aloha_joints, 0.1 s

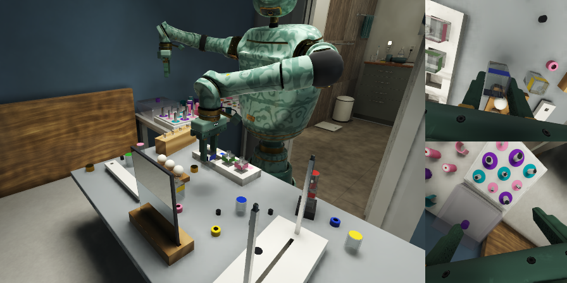R joints 118 88 -97 111 142 -128 94, 377 -465 1056, -1 0 -100, 42 91 0, 110. L joints 101 47 -106 96 117 -91 5, 515 260 920, 1 1 -100, 94 33 2, 34. Torso joints 313. Base. Camera 853 869 1275, -46 -79 -41, -87 49 2
[1.761, 0.814, -1.842, 1.670, 2.035, -1.584, 0.087, 0.31, 2.053, 1.535, -1.686, 1.941, 2.470, -2.233, 1.648, 1.00, 0.313, 0.000, 0.000, 0.000]

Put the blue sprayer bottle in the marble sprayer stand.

[1.814, 0.802, -1.849, 1.831, 2.059, -1.610, 0.229, 0.22, 2.052, 1.535, -1.686, 1.941, 2.469, -2.233, 1.648, 1.00, 0.313, 0.000, 0.000, 0.000]
